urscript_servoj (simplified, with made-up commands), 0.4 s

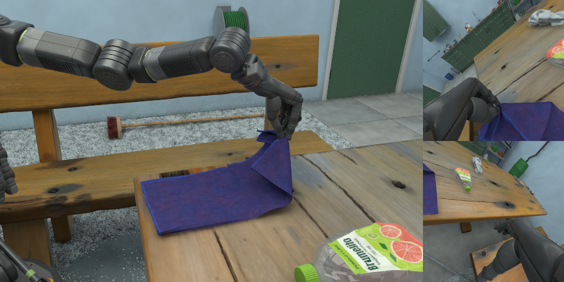R joints 108 37 -76 105 -114 91 -116, 558 -126 974, 0 0 -100, 100 0 0, 96, tips 15 -12 123, 21 106 124, 4 106 125, -13 107 122, -28 104 102. L joints 87 21 -33 35 13 -71 42, 773 407 868, 10 3 -99, -75 -65 -10, 0, tips 14 -37 125, 22 -51 126, 3 -50 125, -13 -47 122, -28 -49 109. Torso joints 172. Camera 1006 -324 1209, -45 78 -43, 87 50 0
right: servoj([1.8835, 0.6485, -1.3299, 1.8246, -1.9815, 1.5921, -2.0207])
right: rq_move(0)
right: set_thumb([0.015, -0.012, 0.123])
right: set_index([0.021, 0.106, 0.124])
right: set_middle([0.004, 0.106, 0.125])
right: set_ring([-0.013, 0.107, 0.122])
right: set_little([-0.028, 0.104, 0.102])
left: servoj([1.5142, 0.3714, -0.5745, 0.6193, 0.2215, -1.2427, 0.7364])
left: rq_move(255)
left: set_thumb([0.014, -0.037, 0.125])
left: set_index([0.022, -0.051, 0.126])
left: set_middle([0.003, -0.050, 0.125])
left: set_ring([-0.013, -0.047, 0.122])
left: set_little([-0.028, -0.049, 0.109])
set_torso([0.172])

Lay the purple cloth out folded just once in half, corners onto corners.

left: servoj([1.3491, 0.4018, -0.5927, 0.6358, 0.0755, -0.9048, 0.9560])
left: set_thumb([0.020, -0.076, 0.103])
left: set_index([0.018, -0.028, 0.114])
left: set_middle([0.005, -0.041, 0.120])
left: set_ring([-0.012, -0.047, 0.122])
left: set_little([-0.028, -0.050, 0.109])
